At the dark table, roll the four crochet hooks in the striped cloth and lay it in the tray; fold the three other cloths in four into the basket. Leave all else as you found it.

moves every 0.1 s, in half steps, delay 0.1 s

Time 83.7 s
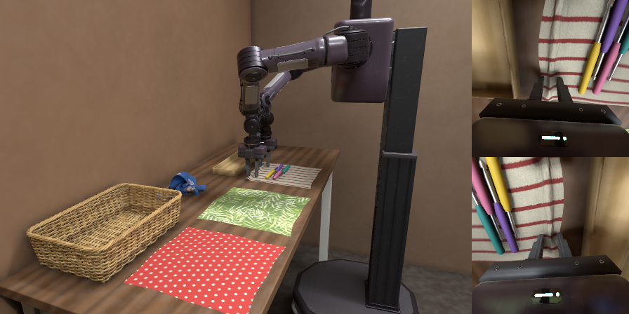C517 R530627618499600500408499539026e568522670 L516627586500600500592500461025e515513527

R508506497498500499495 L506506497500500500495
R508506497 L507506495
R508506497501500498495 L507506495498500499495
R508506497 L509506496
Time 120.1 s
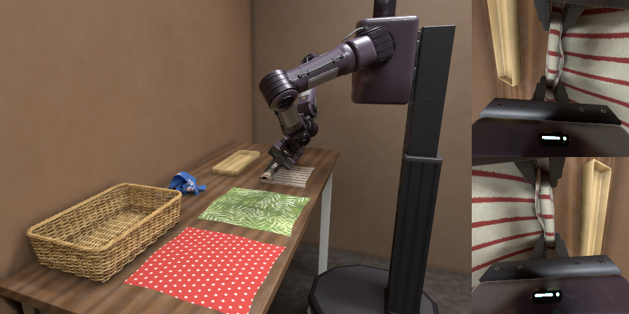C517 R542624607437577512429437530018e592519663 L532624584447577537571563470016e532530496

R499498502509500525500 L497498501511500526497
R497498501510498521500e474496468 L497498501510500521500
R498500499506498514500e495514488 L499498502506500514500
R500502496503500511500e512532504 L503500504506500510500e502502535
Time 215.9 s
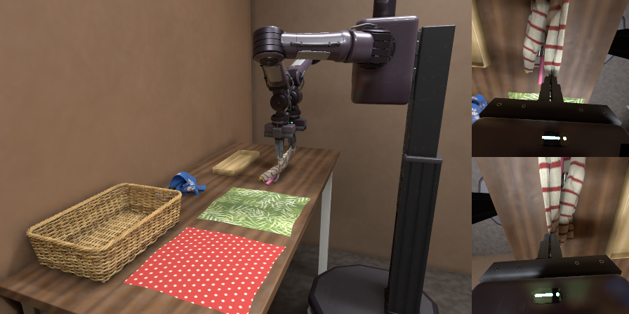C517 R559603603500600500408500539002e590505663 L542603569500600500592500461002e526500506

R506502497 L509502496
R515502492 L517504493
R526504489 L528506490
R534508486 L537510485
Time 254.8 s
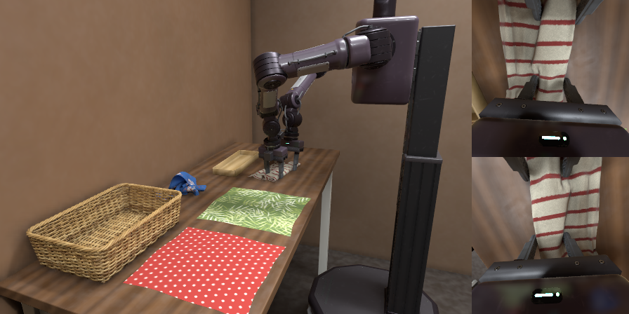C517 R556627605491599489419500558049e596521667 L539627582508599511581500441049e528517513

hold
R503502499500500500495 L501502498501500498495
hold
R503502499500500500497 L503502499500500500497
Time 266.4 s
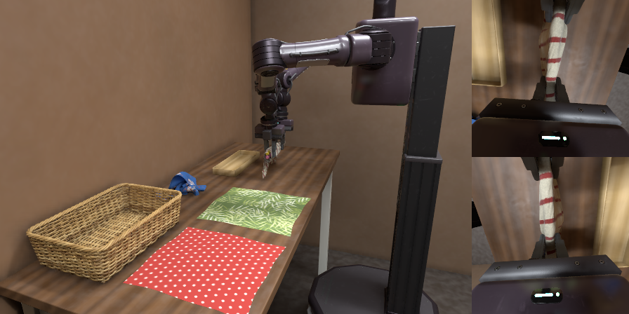C517 R546605609495599487407500537017e595506668 L535605584505599513593500462017e526508507

hold
hold
hold
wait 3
R495498504501500503500 L495498504
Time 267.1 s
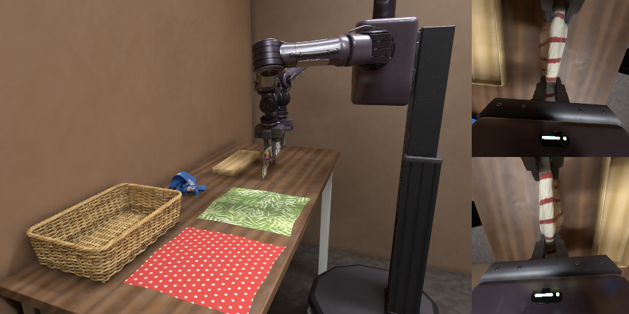C517 R545605609495599487407500537017e595506668 L535605584505599513593500463017e526508507

R486494511 L486494509501500503500
R473488517502500505500 L475488518502500505500
R465484524503500508500 L465484524503500508500e500486518
R457480530504502509500 L457480530504500509500e499484524
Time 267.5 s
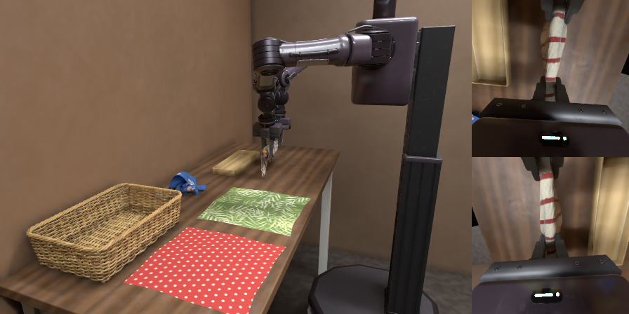C517 R542604612493599488407498537017e595505668 L531604586503599514593502463017e526507508

R457480532504500509500 L457480532503500511500e499482524
R455484531503500511500 L455484531503500511500
R453488530502500510500 L455490531504500509500
R452494531504500509500 L452494531503500508500
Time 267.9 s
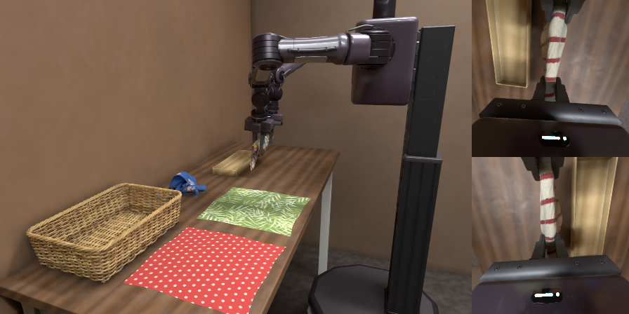C517 R532599619486599491408490537017e595503668 L521599593496599516592510463017e526504513

R452500531504500509500 L452500531503500508500
R452502531504502509500 L452502531504500509500
R455504531504502509500e489500492 L455504531504500509500
R460508524503500508500e489498492 L462508525504500509500
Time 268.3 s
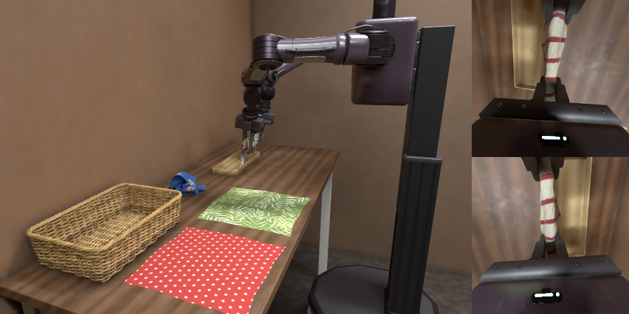C517 R520599627479598494409483537017e593503666 L509599601490598519592517463017e527504521

R469514520503500508500 L470514518503500508500
R480520512503500508500 L481522510501500507500
R490522506 L488524505502500505500
R495518502503500504500 L496520500503500504500
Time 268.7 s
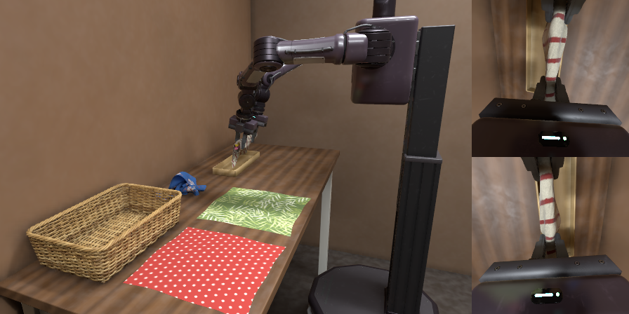C517 R514602631474597495409478536017e592504665 L503602605485597521591522464017e528506524

R498512499501500503500 L500512500501500503500
R501506498 L503506499
R502502501
L503502499
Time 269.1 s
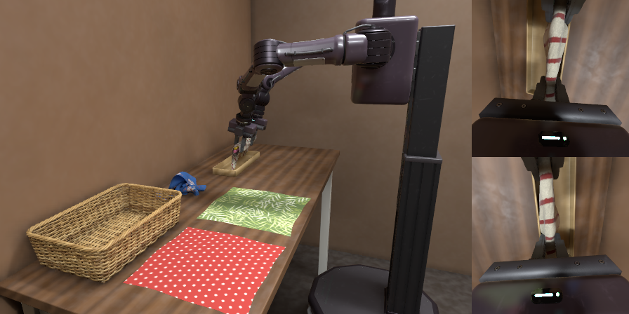C517 R513605631473596496410476536017e592505665 L502605605483596521590524464017e528507524

hold
R501500498
hold
R504502497 L504502497
R507504495 L507504495
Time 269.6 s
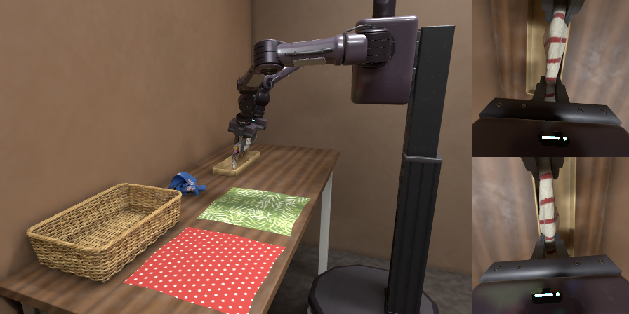C517 R513605631473596496410476536017e592506665 L502605605483596521590524464017e528508524

R512508495 L512510495
R516514495 L517514493
R513518496 L514518494501500503500
R504520497501500503500 L504520497
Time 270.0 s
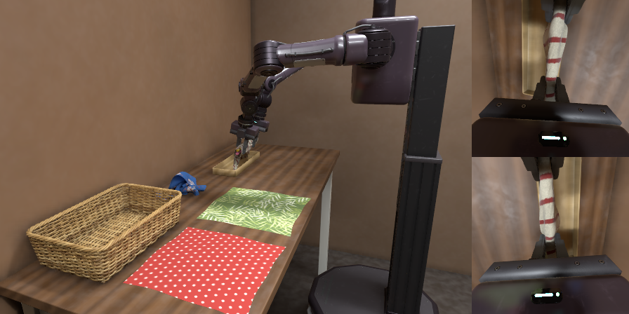C517 R515607630473596496410476536017e592506665 L504607604483596521590524464017e528508523

R495518502 L495520502501500503500
R486516506501502503500 L486516506
R479512510 L479512510
R477510510 L477510510
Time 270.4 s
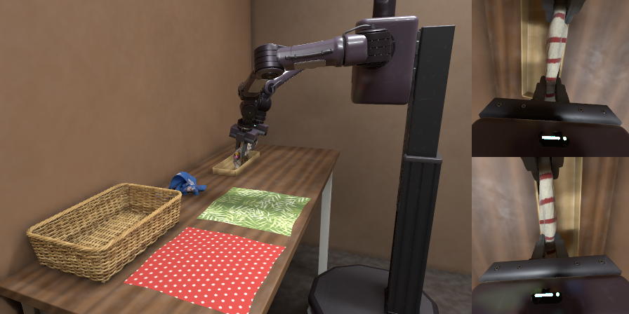C517 R513611631471596497410474536017e592509665 L502611605481596522590526464017e528511524

R476510508 L478510509
R476510508 L478512509
R478512509 L478514509
R478514509 L479516510
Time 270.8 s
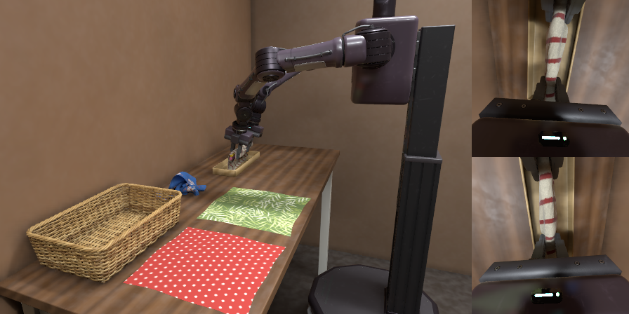C517 R507613633471596497410474536017e589511661 L497613608481596522590526464017e530513528

R480516508 L480518508
R481518506 L483518507
R483518507 L483518507
R486518506 L486518506
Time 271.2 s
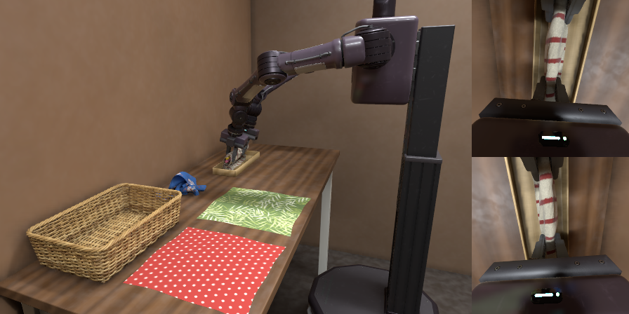C517 R503617635471596496410474536017e586514657 L492617610481596522590526464017e531516533

R488518505 L488518505
R488516505 L489518503
R491516504 L492516503
R495516502 L495516502
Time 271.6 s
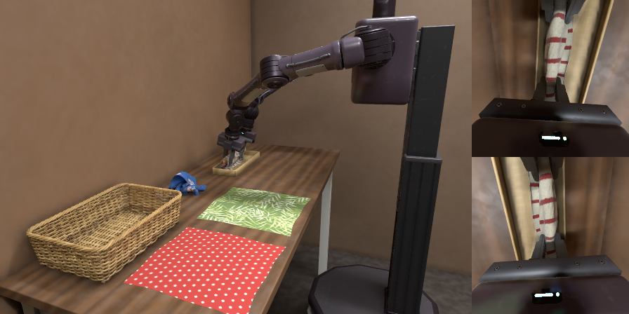C517 R500621637471596496410474536017e584517653 L489621611482596522590526464017e534519537

R497512501 L497514501
R500510500 L500510500
R501506498 L501506498
hold
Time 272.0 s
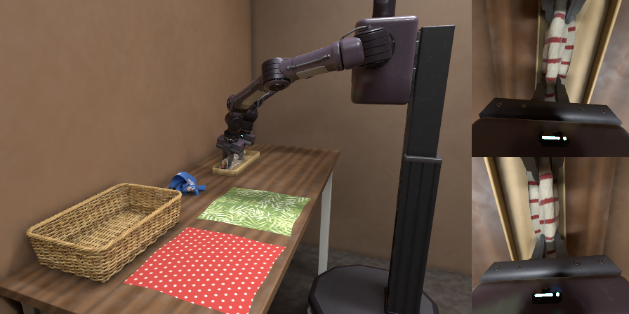C517 R499623637471596497410474536017e583519651 L488623611481596522590526464017e536522540

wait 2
R501500498500500500507 L503500499500500500507
hold
R503502499500500500510 L503502499500500500510
hold
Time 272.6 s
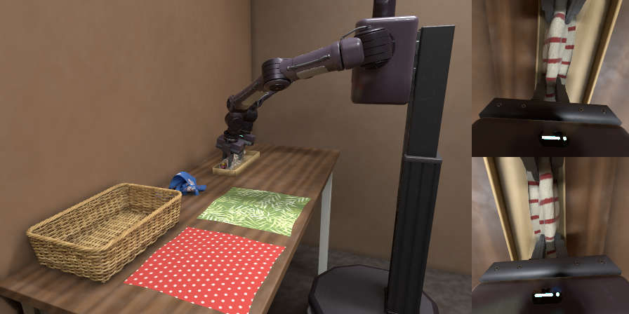C517 R499623637471596496410474536024e583519651 L488623612482596522590526464024e536522540

R504502500500500500497 L504502497500500500497
R505502498 L506502497
R506502497499500497503 L507502495499500497504
R509500496498500495500 L507500495
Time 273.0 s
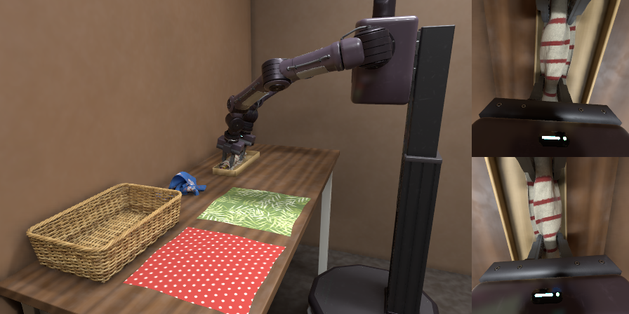C517 R499624637471596496410475536025e583520651 L489624611482596522590525464024e536522539

R509500496498500495513 L507500495499500497513
R509500496 L507500495498500495500
R509500496499500497520 L509500496498500495515
R508500497498500495500 L510500498498500495500
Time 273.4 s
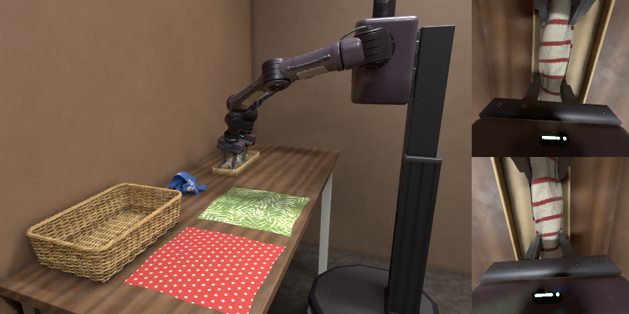C517 R501624636475597495410478536043e583519651 L490624610485597521591522464043e536522540

R508500497498500495506 L509498496497500496506
R509498496497500496500 L507498495497500496500
R509494496499500497505 L507494495499500497505
R508488497499500497500 L508488497499500497500
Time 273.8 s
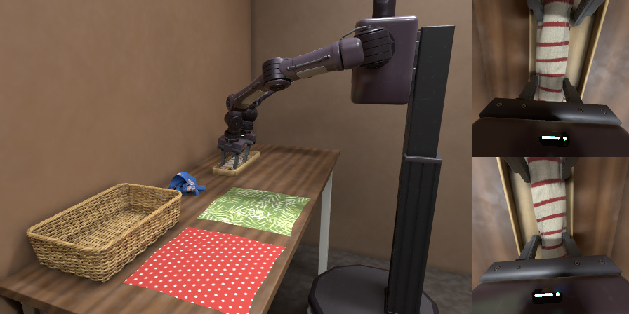C517 R502623635478597493409482537055e582519650 L491623610488597519591518464055e536522541

R506482497501500498503e498482504 L506482497e496482498
R508476497500500500500 L509476496
R508470497 L510470494
R511464497 L512464495
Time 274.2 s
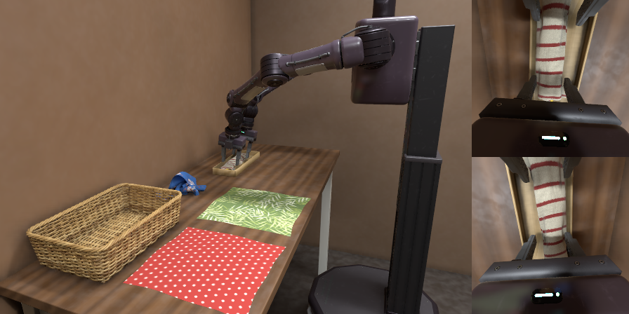C517 R504618635479597493409482537058e583515653 L493618609489598519592517464055e533517538

R512460495 L509462496500500500503
R510468494 L509468496
R508478497 L509476496
R504488497 L505488498
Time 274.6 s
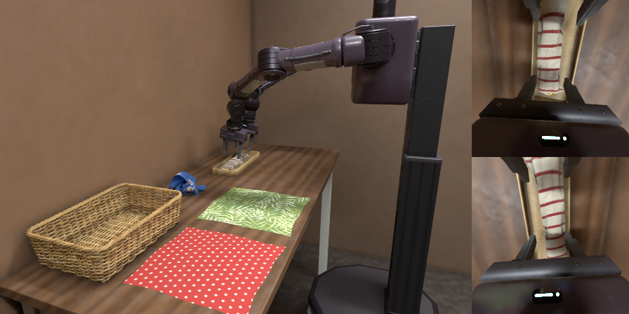C517 R505611634479597493409482537058e585511656 L494611609489598519591517464055e532513534

hold
hold
hold
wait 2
R504500505500504500500 L499500493500496500500
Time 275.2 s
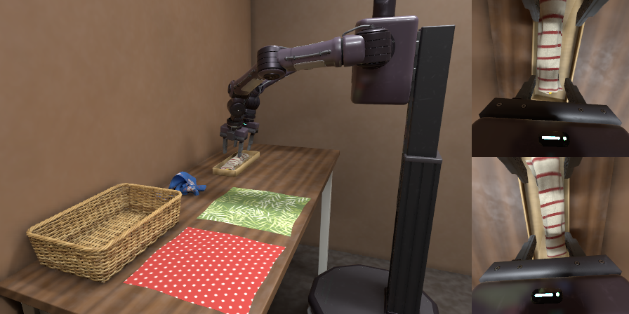C517 R505610634479597493409483537058e585510657 L495610609489598519592517464058e531512534

R507500513500512500500 L496500487501490498497
R510500523498520499500 L491498478503482499500
R513498532496528498497 L489498474503476499500
R513496536496532498500 L485498468502472496500
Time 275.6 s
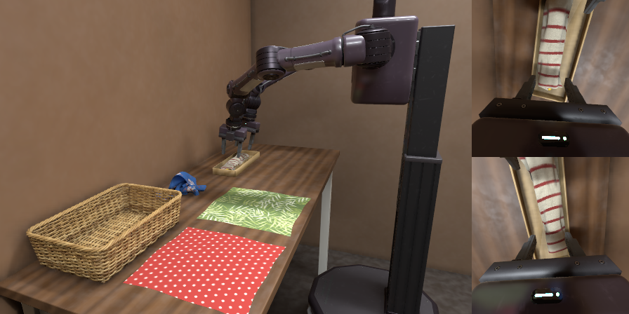C517 R507610638479598495413484547058e587510659 L493610605488597519595517473057e530512531

R515496537496534500500 L485496468502470496500
R514498534497534501500 L486498470502468496500
R509500530497534501500 L488500476502468496500
R507502522496534500500e506502505 L491502482504468497500
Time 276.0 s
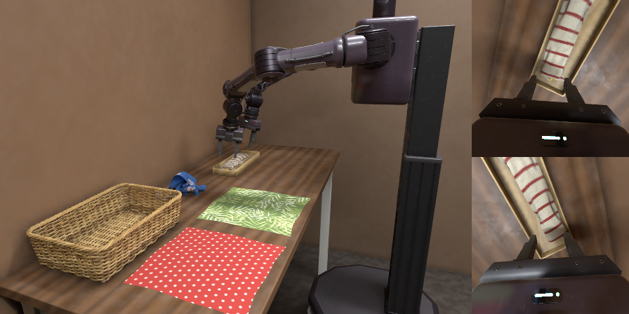C517 R509609646478597498429485568055e591511663 L489609599487598517599514497055e529513525

R506502519496534500500 L492502485504466497497
R505502516496534500500 L495502488504466497500
R505504516496534500497 L495502488504466497500e500504496
R505504516496534500500 L495504488504466497500e500504500
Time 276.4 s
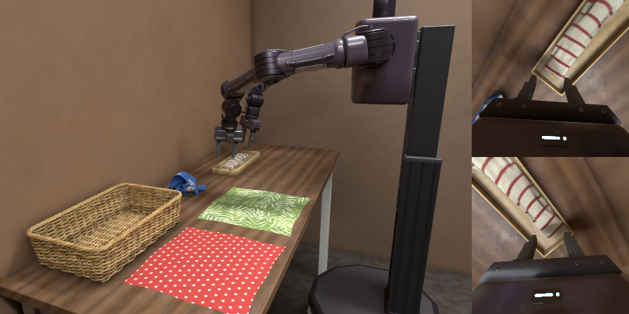C517 R510609650478597500449488585055e593512665 L487609596484597516597512523054e529515523

R505504516495534502500 L493504487504466497500
R505502516496534503500 L493504487504466497500
R505502516497534501500 L495504488504466497500
R504504513496534500500 L495502488504466497500
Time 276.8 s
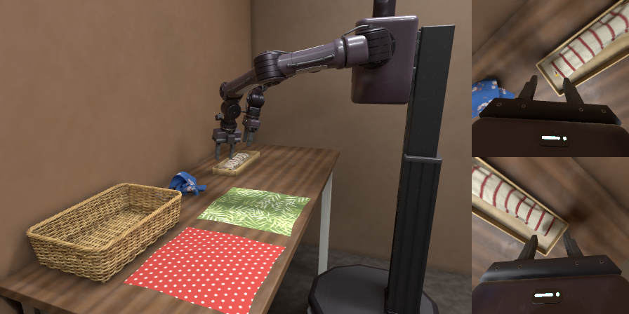C517 R511610654477597503474491596052e594514666 L486610594482597514587509548052e529516521

R505504516496534500500 L493504487504466497500
R505502516495534502500 L493504487504466497500
R505502516496534503500 L495502488504466497500
R506504514497534501500 L495502488503466499500
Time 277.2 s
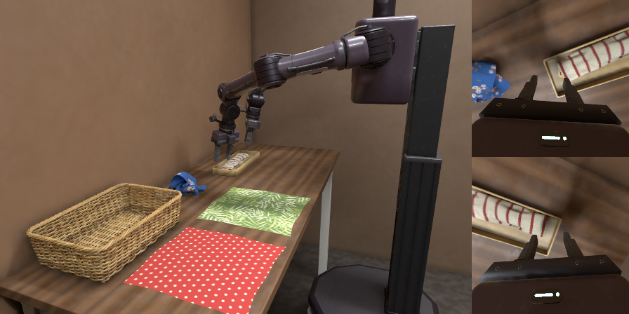C517 R512610658477597505500495600052e595517667 L484611591481597512572505569052e529519520

R506504514496534500497 L495504488505466498497
R504502513495534502497 L493504487505466498500
R505504516495532502500e498502499 L493504487504468497500
R506510514497526501500 L497508489503472499500
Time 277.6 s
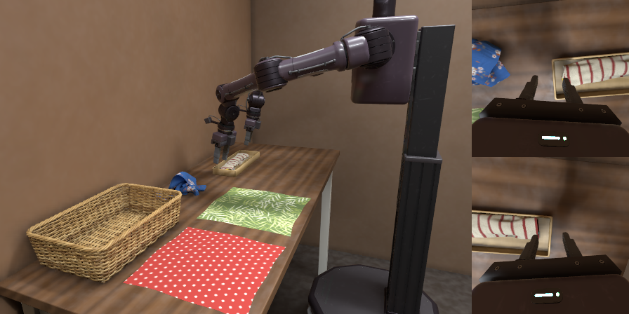C517 R513611661478597507526498597049e596519667 L482611589480597510551502586049e529521519

R503514511497520501500 L497514492503480499500
R504520505498512499500 L499520493501488498500
R503522504500506500500 L500524496e503504511
R504520502 L501522498
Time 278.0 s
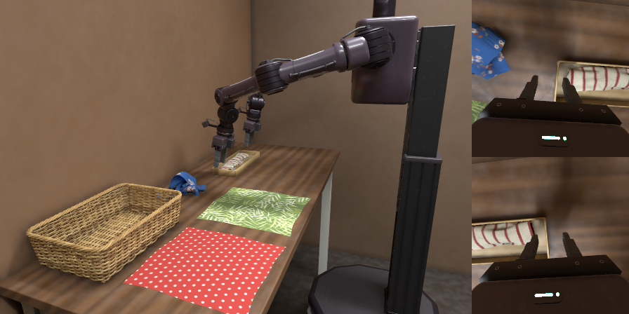C517 R513615664480598508539500592049e596520666 L481615587480598509539500592049e530523520

R504516502 L501514498
hold
hold
hold
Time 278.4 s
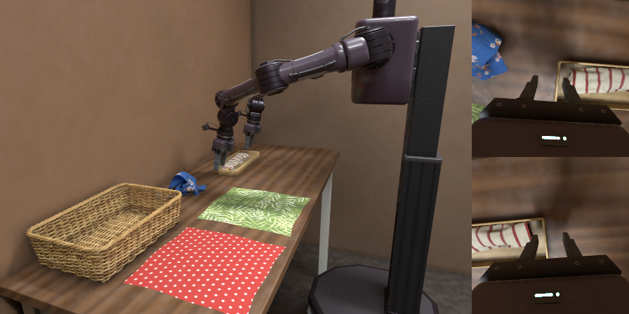C517 R513617664480598509539500592049e596522666 L481617587480598508539500592049e530524521

L501502498
hold
R502500501
hold
R503500499
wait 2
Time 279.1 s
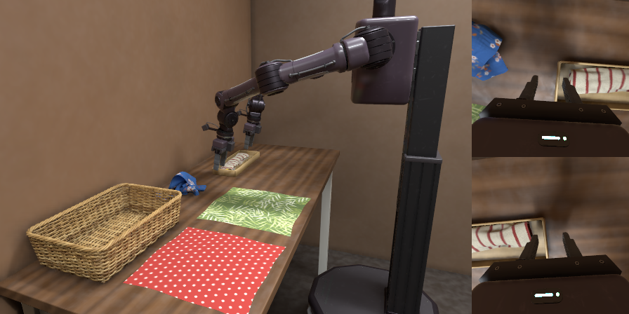C517 R513617664480597509539500592049e596522666 L481617587480598508539500592049e530524521

R503506499 L504506497
R504512500 L506512497
R504518500 L507518495
R504520500 L505520494
R504522500 L505520496
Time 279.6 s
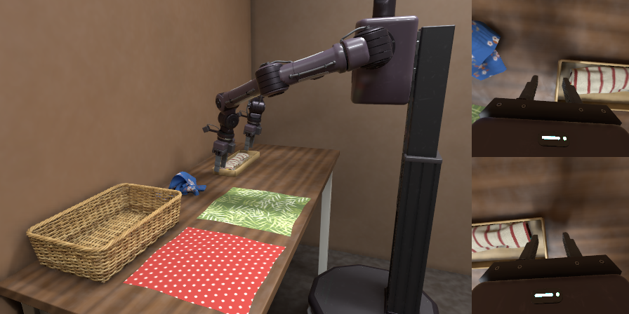C517 R514619665480597509539500592049e596523666 L482620586480598508540500592049e531525521

R503520499 L504518497
R502516496 L504516502
R500512496 L504514505
R499508493 L506508510
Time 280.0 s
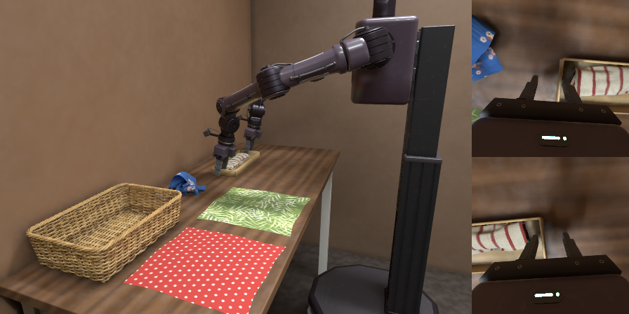C517 R514623665480597509539500592049e596525664 L482624586480598508539500592049e531527521

R500504491 L507502513
R498500490 L507500513
R498500487 L507500513
R498500487 L505500512
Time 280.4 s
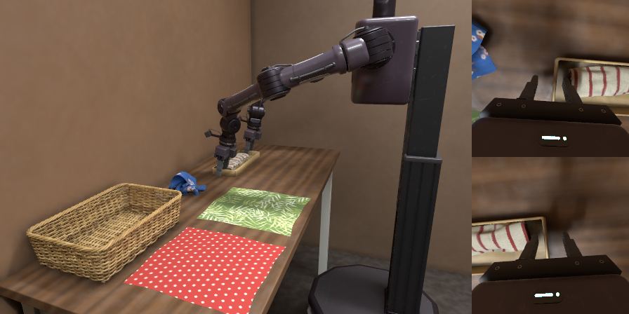C517 R513624663480597509539500592049e595526663 L483624589480598508539500592049e532528524

R498500487 L503502511
R497500489 L505502512
R498502490 L503500511
R502500496
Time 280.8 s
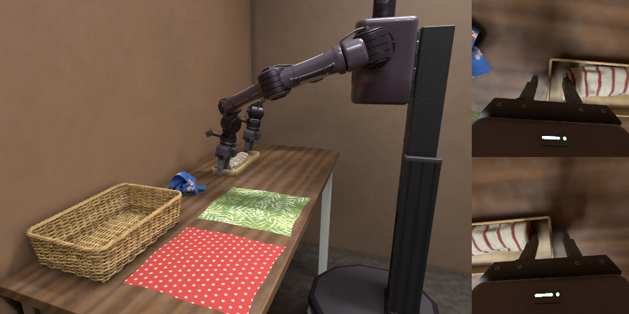C517 R512624661480597509539500592049e594526662 L484625592480598508540500592049e533528527

R504500502 L500500496
R505498512 L497500485
R510496516 L493498478
R510490516 L493490478
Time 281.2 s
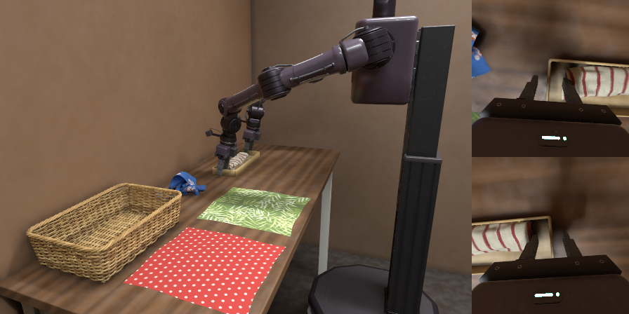C517 R513624662480597509539500592049e595526663 L483624591480598508540500592049e532528525

R510480512 L495478479
R508464506 L498464486
R505454503e508472515 L500454491
R504458500 L503458495
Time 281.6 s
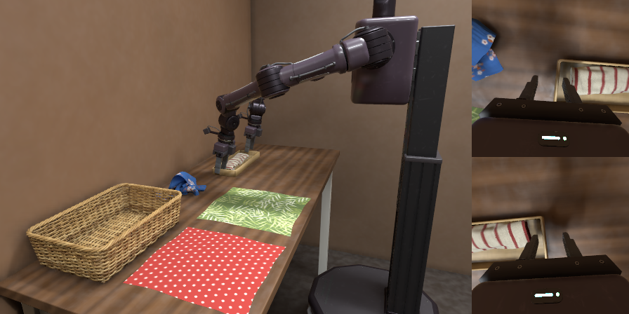C517 R514620664479597509539500592049e597523666 L482620587480598509539500592049e531526521

R504470500 L503470495
R503484499 L502484496
R503496499
hold
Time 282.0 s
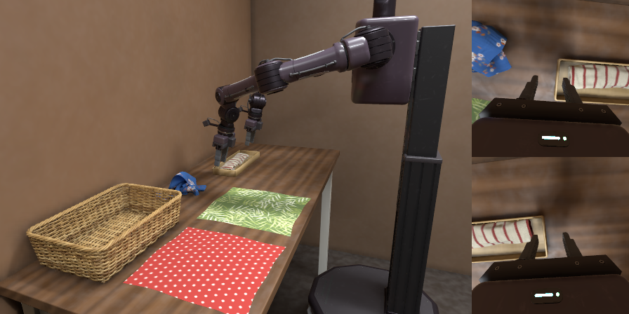C517 R515612664479597509539500592049e598519668 L482613586480598509539500592049e530523518

hold
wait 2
R509498491501494498500 L512498495500504500500e497490494
R520492483501488498497 L524494492498510499497e496488487
R535484476502480496500 L539486486496520500500
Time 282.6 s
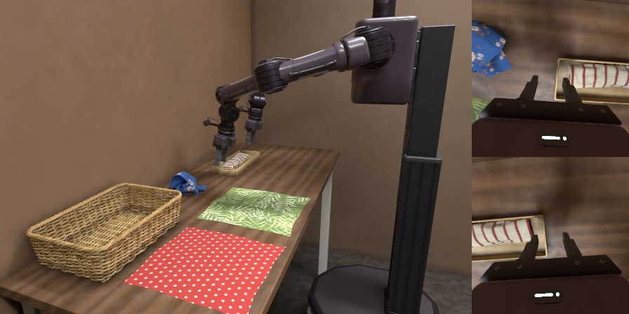C517 R515612664480598509537499593049e598519669 L483612586480598509541500591049e529522518

R547480466504472493500 L552480482492528498500
R553480460504468493500 L559480477492532498500
R554484456504466493500 L564482477493534496500
R557490455504466493500 L566490478493534496500
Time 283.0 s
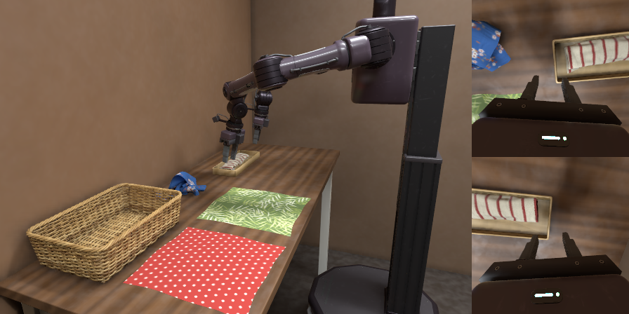C517 R525608657482598507519496598046e603516673 L493608583482598508558504582046e528519510

R556494453503466495497e516488513 L566496478493534496497
R556500453501464494500e513492509 L567502479495536497500
R554504452501464494500e513494509 L566504478495536497500
R555506450501466494500 L567506476496534495500
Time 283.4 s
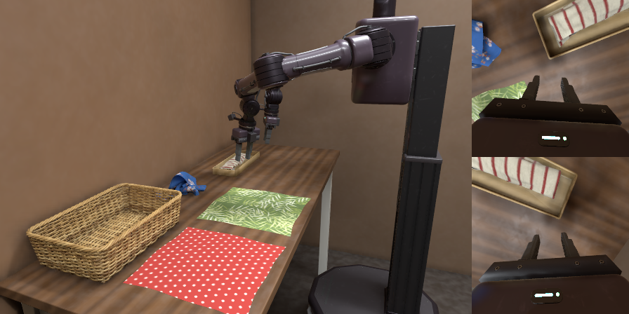C517 R537607647485599505491494599043e608514676 L508607578486599507577506563043e528518503

R557506451501466494500 L568506477496534495500e501496480
R555504450500464496500 L568504477495536497500e501494485
R556506453500464496497 L567504479495536497497e501498485
R556506453501466494500 L566506478495534497500e501500485
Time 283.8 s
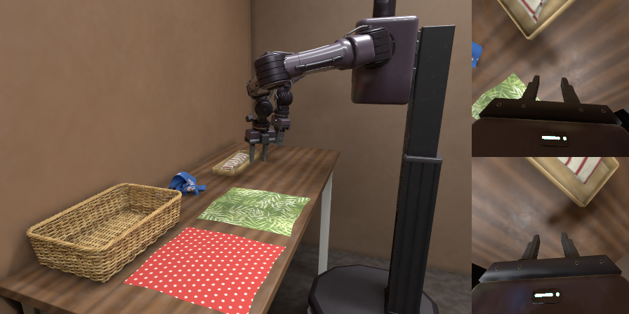C517 R549607636488599502465494593043e611514678 L522608573490599507592506539043e528517498

R555504450501466494496 L566506478495534497496e501500489
R555504450501464494500 L567504476496536495500e502500492
R556506453501464494500 L568506477496536495500e500498496
R556506453500466496500 L566506478496534498500e497486505
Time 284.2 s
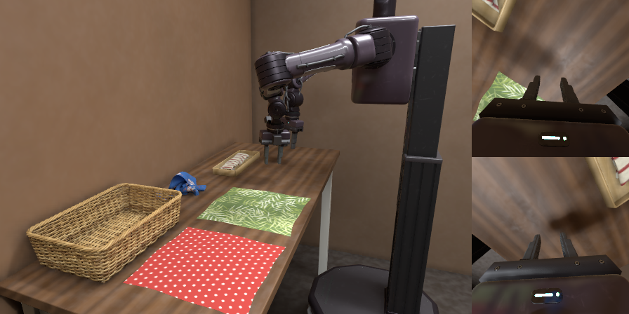C517 R561608625492600500440495580039e610514678 L537608568494600505599505513039e529517496

R557506451500466496500 L566504478496534498500e495480509
R556504453503466495500 L568504477495536497500
R554504452503466495497e471500483 L567506476495534497497
R552506453501466494500e467496481 L562506476496532495500
